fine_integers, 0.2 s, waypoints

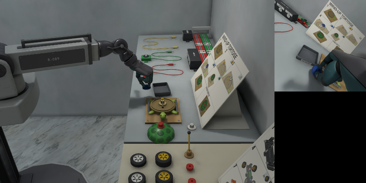R 642 88 71, 1 0 -100, 95 -31 1, 0, tips 15 38 122, 16 63 122, 7 33 78, -8 30 71, -17 31 63. Base. Camera 443 -1079 744, 11 85 -51, 99 -16 -5
64175,8765,7069,25402,18344,70,0,1514,3784,12163,1560,6334,12213,654,3333,7849,-838,2968,7088,-1722,3104,6260,0,0,0

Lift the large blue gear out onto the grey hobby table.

63369,11254,4176,25766,17931,-9,0,1523,4279,12053,1660,5734,12114,653,3331,7668,-840,2964,6800,-1622,3103,6263,0,-1,1
